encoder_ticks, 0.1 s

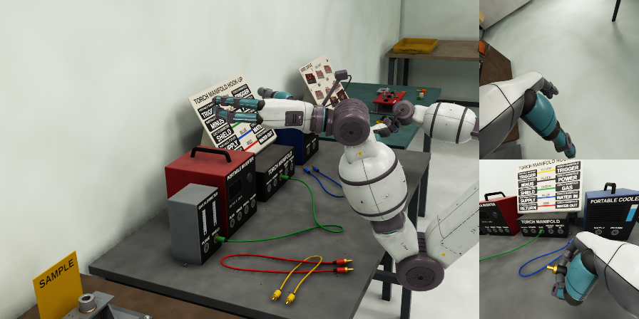R joints 17 52 4 91 87 -58 5, 644 -489 80, 3 61 -80, 100 -4 1, 7, tips 24 37 133, 27 72 136, 8 56 78. L joints 45 -3 21 132 -2 -65 80, 693 376 548, 95 -31 10, -31 -95 -2, 119, tips 21 14 152, 30 -130 154, 6 -130 154. Torso joints 538. Base. Camera 119 1488 881, 44 -82 -36, -89 -45 -4
2241,2641,2098,3080,3035,1386,2099,7,24,37,133,27,72,136,8,56,78,2558,2009,2281,3555,2029,1304,2955,119,21,14,152,30,-130,154,6,-130,154,538,0,0,2048

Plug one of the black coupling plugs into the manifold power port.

2200,2636,2096,3172,2889,1466,2287,0,26,54,126,31,54,126,8,56,78,2558,2009,2281,3555,2028,1304,2956,119,21,13,152,30,-130,154,6,-130,154,538,0,0,2048
